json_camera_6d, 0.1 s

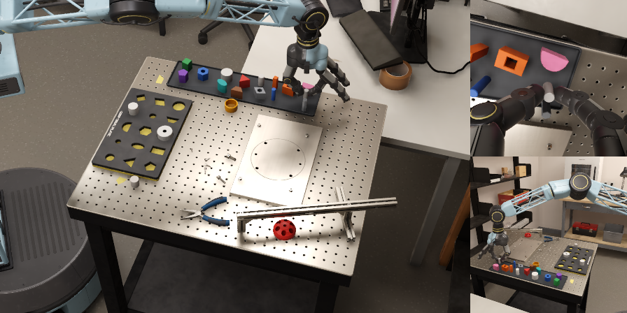R 204 -193 2059, 5 65 76, 99 4 -10, 9, tips 0 -17 176, 30 112 167, 0 15 178, -30 112 167. Base. Camera 2383, 1 -64 -76
{"arm": {"position": [0.204, -0.193, 2.059], "rotation": [0.097, -0.758, 0.645, 0.994, 0.042, -0.101], "gripper": 0.009, "thumb": [0.000, -0.017, 0.176], "index": [0.030, 0.112, 0.167], "middle": [0.000, 0.015, 0.178], "ring": [-0.030, 0.112, 0.167]}, "base": [0.000, 0.000, 0.000]}

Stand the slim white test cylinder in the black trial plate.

{"arm": {"position": [0.196, -0.212, 2.031], "rotation": [0.089, -0.759, 0.645, 0.995, 0.035, -0.095], "gripper": 0.000, "thumb": [0.000, -0.009, 0.173], "index": [0.030, 0.104, 0.172], "middle": [0.000, 0.003, 0.173], "ring": [-0.030, 0.104, 0.172]}, "base": [0.000, 0.000, 0.000]}
